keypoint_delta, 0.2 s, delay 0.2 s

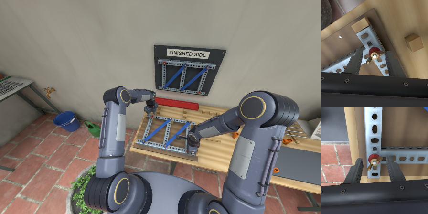R 188 722 281, 0 100 0, 13 0 99, 46. L -75 724 583, 0 100 0, 72 0 69, 46. Base. Camera 1594, 0 73 68, 100 0 0

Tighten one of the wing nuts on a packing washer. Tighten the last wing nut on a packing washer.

R500500500559500522444499479 L500500500441500519559500480 B500500500
